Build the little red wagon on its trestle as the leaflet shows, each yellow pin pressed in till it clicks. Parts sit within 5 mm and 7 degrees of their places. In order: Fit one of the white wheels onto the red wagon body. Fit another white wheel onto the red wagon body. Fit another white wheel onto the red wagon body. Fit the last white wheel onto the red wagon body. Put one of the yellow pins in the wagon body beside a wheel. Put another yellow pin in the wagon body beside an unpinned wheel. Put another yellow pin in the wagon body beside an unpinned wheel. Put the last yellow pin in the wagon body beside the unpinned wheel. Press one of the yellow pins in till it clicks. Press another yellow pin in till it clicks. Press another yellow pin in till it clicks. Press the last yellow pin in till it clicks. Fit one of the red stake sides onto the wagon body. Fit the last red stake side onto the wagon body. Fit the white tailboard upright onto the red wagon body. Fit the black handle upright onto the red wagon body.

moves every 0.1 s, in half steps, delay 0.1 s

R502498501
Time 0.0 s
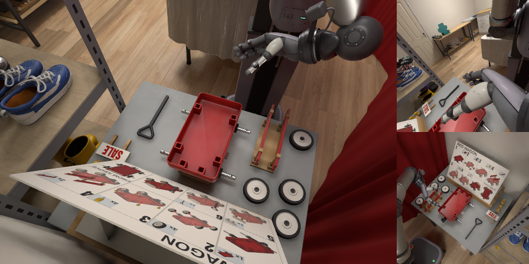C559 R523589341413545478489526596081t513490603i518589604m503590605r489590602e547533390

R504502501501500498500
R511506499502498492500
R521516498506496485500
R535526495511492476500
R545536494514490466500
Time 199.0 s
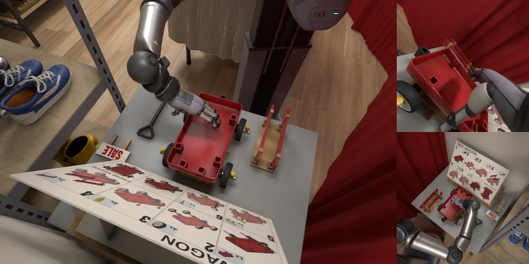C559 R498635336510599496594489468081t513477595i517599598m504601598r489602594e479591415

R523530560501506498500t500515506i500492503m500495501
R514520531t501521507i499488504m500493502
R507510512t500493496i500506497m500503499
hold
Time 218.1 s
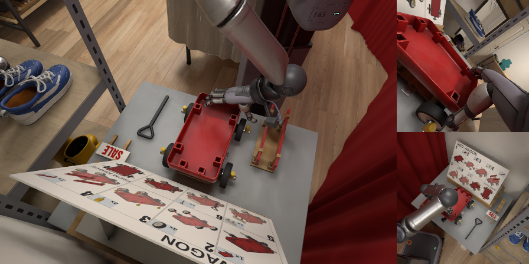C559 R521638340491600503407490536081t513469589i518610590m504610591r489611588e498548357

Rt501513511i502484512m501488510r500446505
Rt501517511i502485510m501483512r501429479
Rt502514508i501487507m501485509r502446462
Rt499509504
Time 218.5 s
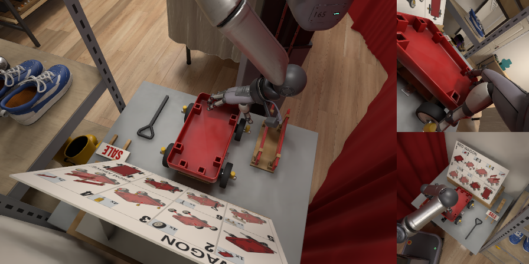C559 R521638340491600503407490536081t514480599i519597601m504599601r490556591e499548357

Rr501496486
Rr501499494
Rt499504501i500496501m500496500r500500496
R502494501t500512501i500488501m500488500r500500497
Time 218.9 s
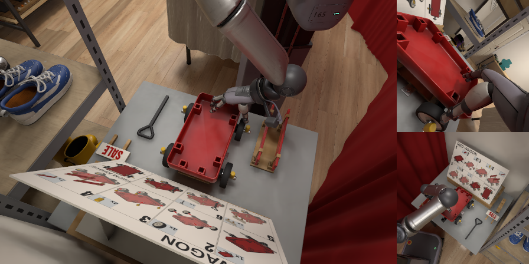C559 R521638340491600503407490536081t513489603i520590604m505590605r491534558e499548357

R502486501i500487501m500488500
R504474501t500513500i500488500m500488500
R508464500498500501500t500512500i500489500m500488500
R524464496491500504500t500513500i500489500m500488500
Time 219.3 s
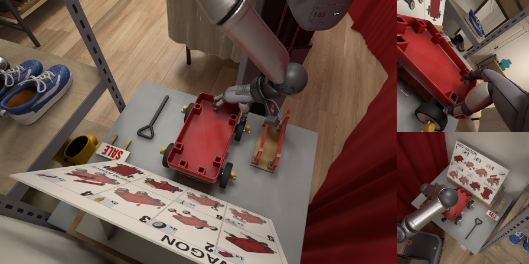C559 R521636340491600503407490536061t513502604i520575605m505577605r491534556e498548358

R540470490484502506500t500512500i500489500m500488500
R560482486475504508500t500509499i500496499m500497499
R574492481470504510500t499500500i500498500m500498500
R583500480466504511500t500504500i500497500m500497500
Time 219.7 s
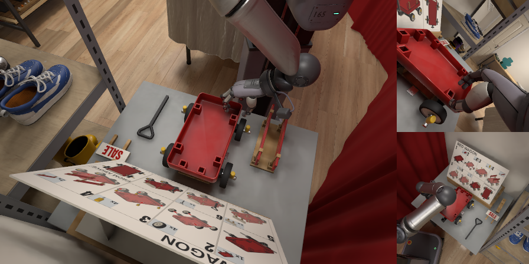C559 R526631338488599495408491537034t513517604i520563605m505564605r491534555e502544356

R585508480464504511500t502519495i499488498m500488497r500500498e590508438
R582514481466504511500t500502500i500499500m500499500r501500500
R578516482468504510500i501502501m500501501r500500501
R562514486475502508500t499491502r500500501
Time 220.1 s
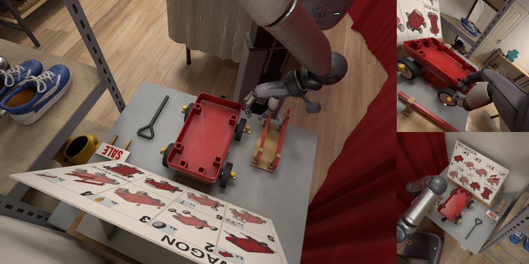C559 R539632334481595476409492541017t514527602i519556604m505557604r492534554e516544346

R546512492482502505500
R526508497
hold
R504500499498500499500
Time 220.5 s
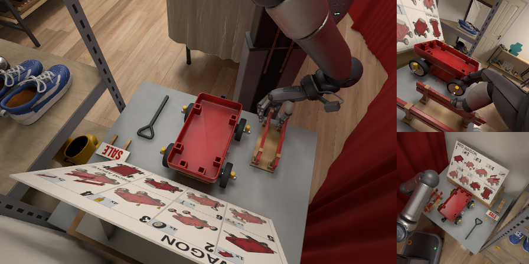C559 R548634332477591465410494543029t512519604i520560606m505560605r492534556e527546341

hold
hold
R500506500t500504500i500495500m500497500
R500516500t500505500i500493500m500495500
R500532500t500505500i500493499m500495500
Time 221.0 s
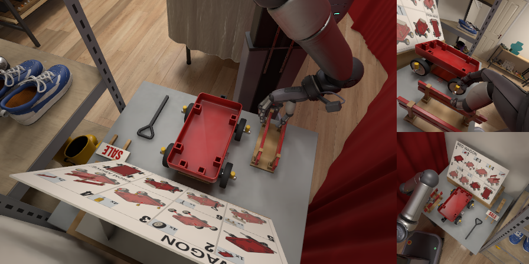C559 R548634331477590464410494543028t512519604i520559606m505560605r492534556e528547341

R502540499498500499500t500505500m500495500
R502544499t500503499i499497499m500498499
R502540501t500502500i499500500m500498500
R501532502t500503499i500499500m500498499
